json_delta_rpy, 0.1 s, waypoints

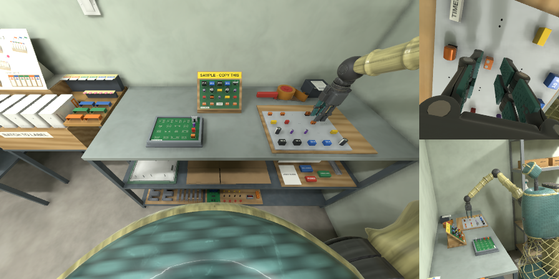R 657 -597 73, 0 -1 -100, -100 8 0, 30. Base. Camera 128 -7 553, 65 -5 -76, -7 -100 0

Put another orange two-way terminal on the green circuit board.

{"arm": {"position": {"x": 0.4, "y": 1.6, "z": -15.6}, "rotation": {"roll": 0.1, "pitch": 0.4, "yaw": 0.1}, "grip": 0.20}}
